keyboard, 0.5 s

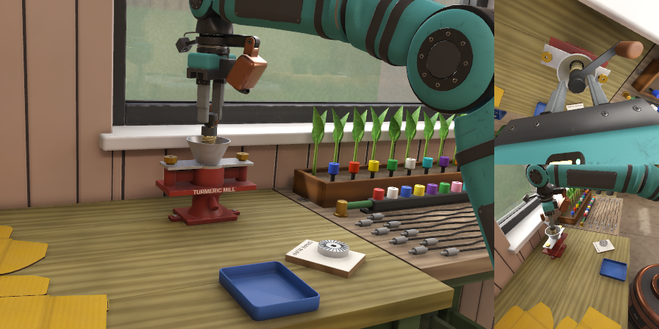R -64 157 1078, 0 100 0, 46 0 89, 40. Camera 372, 2 23 97, 100 -7 0

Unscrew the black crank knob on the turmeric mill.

> x40
